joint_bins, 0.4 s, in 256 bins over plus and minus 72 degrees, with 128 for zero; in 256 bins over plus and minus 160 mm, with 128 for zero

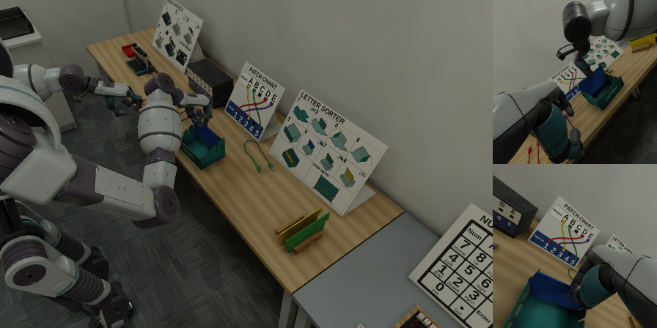R joints 40 1 -52 96 -18 -98 56, 649 120 148, 10 -15 -98, 97 -20 13, 0, tips 22 48 152, 25 66 155, 9 56 79. L joints -24 51 13 130 50 -37 -2, 450 347 162, 28 -12 -95, -87 39 -31, 16, tips 24 -32 133, 25 -84 135, 9 -54 93. Torso joints 558. Base. Camera 77 -884 1052, 44 56 -70, 79 -62 0

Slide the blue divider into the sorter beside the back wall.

127 128 128 127 128 130 129 0 128 128 128 128 128 128 128 128 128 128 128 128 128 128 128 128 36 128 128 128 128 128 128 128 128 128 128 128 128 128
